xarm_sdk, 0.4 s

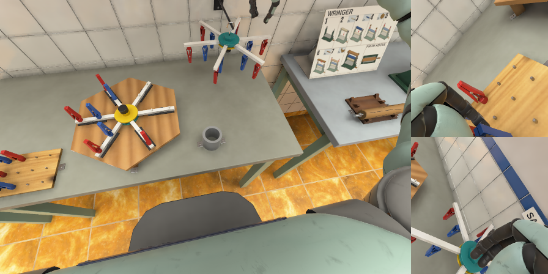R 580 -264 352, 0 0 -100, 82 57 0, 26, tips 13 20 105, 18 59 105, 3 59 105. L 341 590 73, 0 0 -100, -100 0 0, 1, tips 13 -28 104, 13 -47 105, 6 -36 56. Base. Camera 106 -12 589, 47 -11 -88, -19 -98 2
right.set_servo_cartesian([580.5, -264.5, 352.0, 180.0, 0.1, 124.6])
right.set_gripper_position(275)
right.move_thumb(12.7, 20.0, 104.7)
right.move_index(17.7, 58.7, 105.0)
right.move_middle(3.1, 58.7, 105.5)
left.set_servo_cartesian([340.7, 590.1, 72.6, 179.8, -0.1, -90.2])
left.set_gripper_position(11)
left.move_thumb(12.7, -28.2, 104.2)
left.move_index(13.4, -47.3, 105.2)
left.move_middle(5.7, -36.4, 55.9)
base.move(0.0, 0.0, 0.0)

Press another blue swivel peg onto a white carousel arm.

right.set_servo_cartesian([580.4, -264.4, 352.1, 179.9, 0.1, 124.6])
right.set_gripper_position(273)
right.move_thumb(12.9, 20.4, 104.7)
right.move_index(17.7, 58.8, 105.0)
right.move_middle(3.2, 58.8, 105.5)
left.set_servo_cartesian([350.0, 548.8, 119.2, 180.3, -0.1, -96.4])
left.set_gripper_position(0)
left.move_thumb(13.8, -42.0, 99.8)
left.move_index(15.8, -33.6, 99.4)
left.move_middle(5.7, -37.5, 52.8)
